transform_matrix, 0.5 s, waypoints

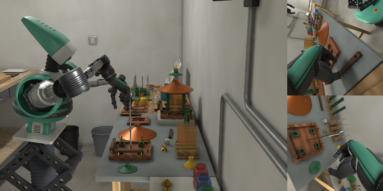R 394 -96 264, 0 -40 -92, 86 47 -20, 19, tips 15 23 125, 15 71 125, 6 44 74, -10 40 66, -21 39 59. L 379 620 53, 50 -6 -87, 12 99 0, 17, tips 15 -24 124, 15 -68 125, 6 -44 74, -10 -40 66, -22 -39 60. Base. Camera 573 -1692 700, -4 97 -23, 100 4 -1
right matrix: -0.511 0.860 0.005 0.394 0.788 0.470 -0.397 -0.096 -0.343 -0.199 -0.918 0.264; gripper: 0.019; thumb: 0.015 0.023 0.125; index: 0.015 0.071 0.125; middle: 0.006 0.044 0.074; ring: -0.010 0.040 0.066; little: -0.021 0.039 0.059
left matrix: -0.861 0.120 0.495 0.379 0.101 0.993 -0.064 0.620 -0.499 -0.005 -0.866 0.053; gripper: 0.017; thumb: 0.015 -0.024 0.124; index: 0.015 -0.068 0.125; middle: 0.006 -0.044 0.074; ring: -0.010 -0.040 0.066; little: -0.022 -0.039 0.060
base: 0.000 0.000 0.000

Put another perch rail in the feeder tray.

right matrix: -0.761 0.635 0.133 0.432 0.572 0.754 -0.322 -0.135 -0.305 -0.169 -0.937 0.268; gripper: 0.020; index: 0.015 0.070 0.125
left matrix: -0.861 0.119 0.495 0.380 0.101 0.993 -0.063 0.620 -0.499 -0.004 -0.867 0.053; gripper: 0.016; index: 0.015 -0.069 0.125; little: -0.021 -0.039 0.060
